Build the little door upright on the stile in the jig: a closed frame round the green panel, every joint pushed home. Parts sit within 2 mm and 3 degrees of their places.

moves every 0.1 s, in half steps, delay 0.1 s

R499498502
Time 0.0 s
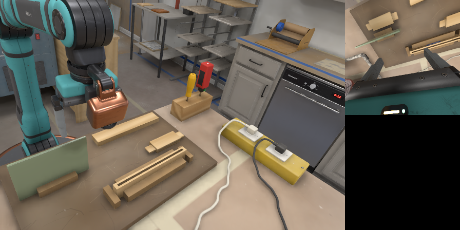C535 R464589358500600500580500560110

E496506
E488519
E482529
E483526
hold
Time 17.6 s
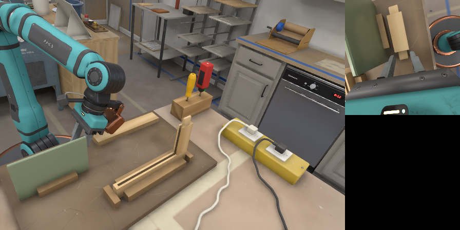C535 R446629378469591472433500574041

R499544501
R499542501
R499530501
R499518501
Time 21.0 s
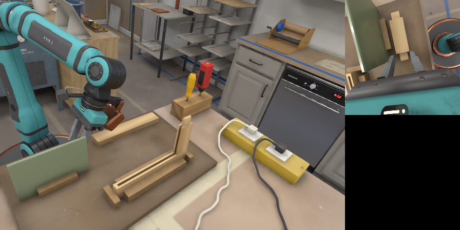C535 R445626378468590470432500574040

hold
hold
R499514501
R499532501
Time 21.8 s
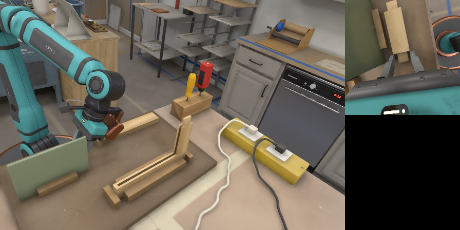C535 R445636378468590470432500574040

R499508501
hold
hold
R499498501500500500460
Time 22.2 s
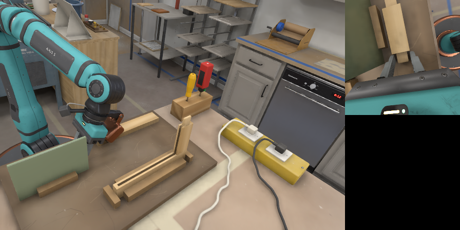C535 R445637378468590470432500574040

hold
hold
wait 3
R499480501
R499456501
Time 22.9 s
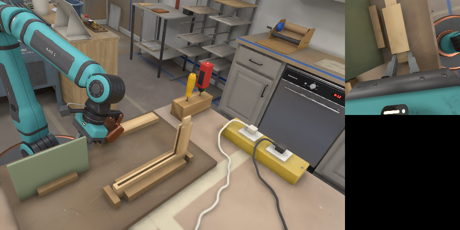C535 R445638378468590470432500574027

R499418501
R499388501
R504368498498502496500
R510362495498506490500
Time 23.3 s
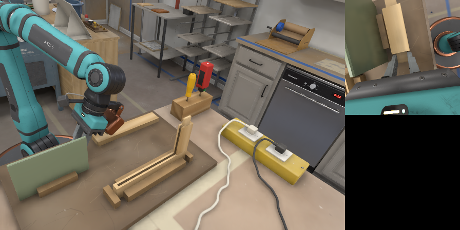C535 R445627378468590471432500574027

R518370489499514480500
R525384485499522472500
R531402482499528465500
R535418479497528462500
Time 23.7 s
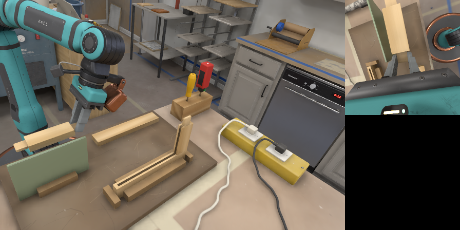C535 R448605377475593472437506578027

R537432477498528459500
R540440476496528459500
R540444475497528459500
R545444474496528460500
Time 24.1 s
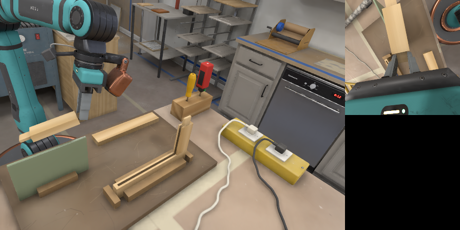C535 R454593373492596474454519587027

R543446474499528460500
R543444472499528459500
R543444472497528459500
R543446472496528460500
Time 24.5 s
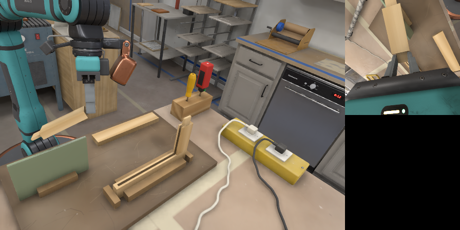C535 R462584368510596473475528593027

R542450474496528458500
R540458473498528459500
R538466473497528460500
R539476473497528460500
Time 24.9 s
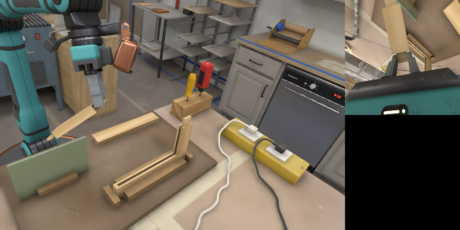C535 R469576363528591469498533594027

R539486474498528458500
R538494474498528458500
R537502476497528458500
R535508475497528460500
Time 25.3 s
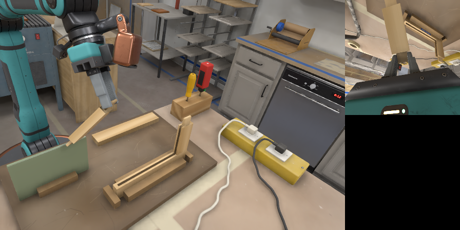C535 R476573359543582462521531593027

R533514478498528459500
R529520479498528460500
R523526482498530460500
R517530485498530459500
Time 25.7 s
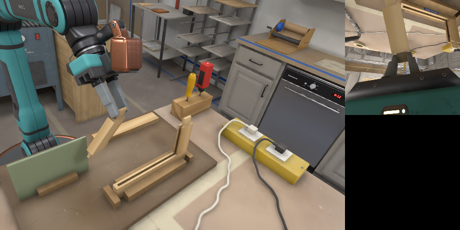C535 R482576354554570454543524587027

R514534488498528460500
R508536490498528461500
R503538490498528462500
R499538493499526463500
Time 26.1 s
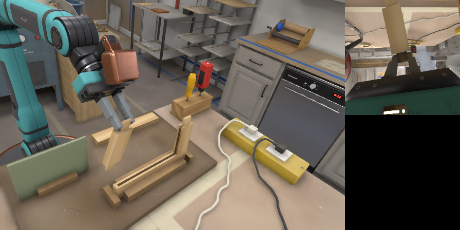C535 R485581352560557443561513578027

R497536497498520470500
R497532500498514480500
R497520503499506490500
hold
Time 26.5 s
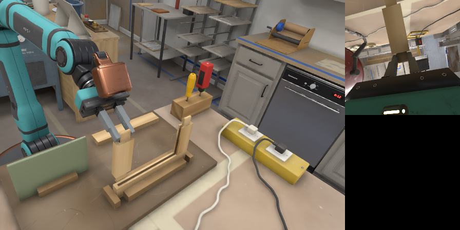C535 R485588350561545435572501569027

hold
hold
R499502501
R499506501500502500500
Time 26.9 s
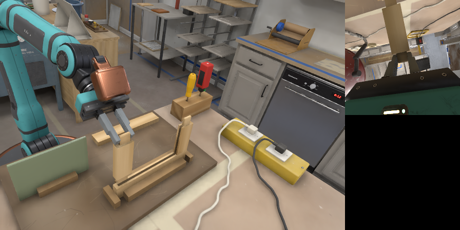C535 R485589351562544434573500569027

R499512501
R499514501
R499520501501500501500
R500522500
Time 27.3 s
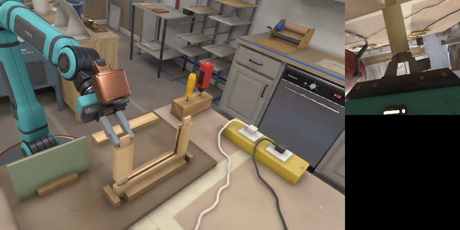C535 R485591351561544434573500568027

hold
hold
hold
hold
R499514501
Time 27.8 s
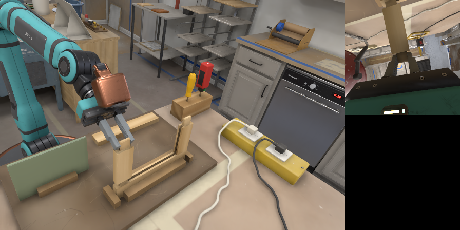C535 R485593350561544434573500568027

R499524501
R499532501501500501500
R500532500
R500528500503500503500
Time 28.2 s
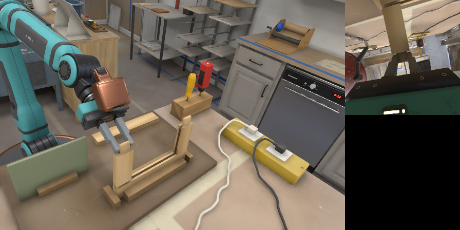C535 R485596350561544434573500568027

R501520499
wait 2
R500506500503500503500
R499500501501500501500
R499498501500500500500
R497498503500500500519
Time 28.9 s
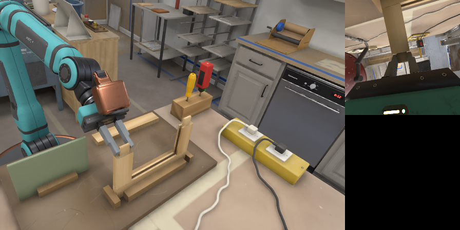C535 R485598350561544434573500568027

hold
hold
hold
hold
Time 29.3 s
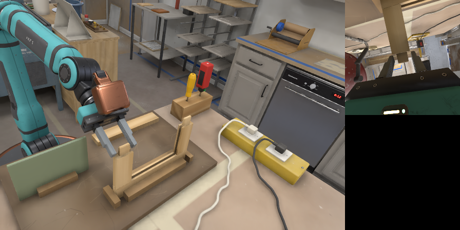C535 R485598351561544434573500568046

R499498501500498503500
R497498503500492506500
R496498504500484514500
R493498507502476521500
R490496510501470527500
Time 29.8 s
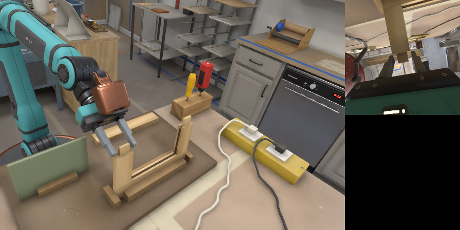C535 R485598351562546437571502571046

R485498511502466528500
R478498511502464530500
R472498509501464532500
R465498509500464532500
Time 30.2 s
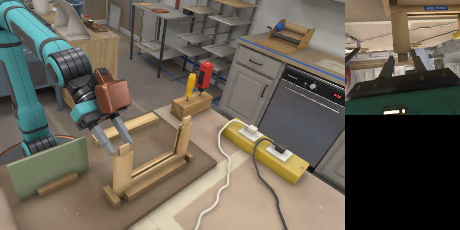C535 R483598352564557449556512582046

R461498509500464531500
R455498508500464531500
R450500507501464532490
R448502504501464532500
